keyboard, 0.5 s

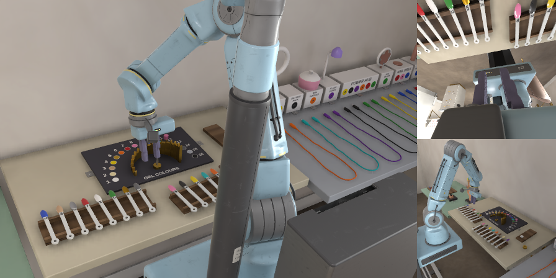R -98 690 932, 13 97 -20, 84 0 55, 22. Base. Camera 1679, 5 56 83, 100 -8 0

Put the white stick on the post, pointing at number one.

> a45 f44 s23 k4 l2
